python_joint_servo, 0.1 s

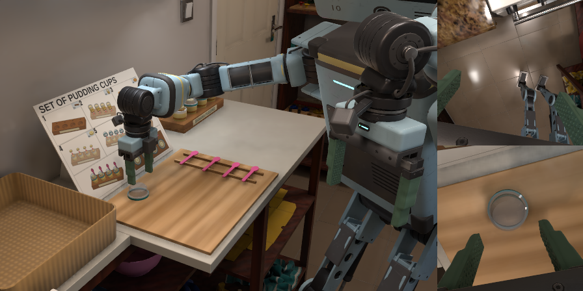R joints 89 42 -66 77 73 -97 90, 573 -327 940, -1 -1 -100, -86 -52 1, 66. L joints -15 140 40 80 129 -91 22, 507 362 1225, 0 0 -100, 0 -100 0, 110. Torso joints 463. Base. Camera 970 736 1560, -47 -77 -43, -86 51 2
right.servo_j([1.561, 0.738, -1.152, 1.343, 1.276, -1.695, 1.562])
right.gripper.move(0.066)
left.servo_j([-0.267, 2.437, 0.700, 1.392, 2.254, -1.595, 0.378])
left.gripper.move(0.110)
torso.move(0.463)
base.move(0.000, 0.000, 0.000)

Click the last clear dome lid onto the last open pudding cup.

right.servo_j([1.547, 0.735, -1.154, 1.312, 1.265, -1.672, 1.535])
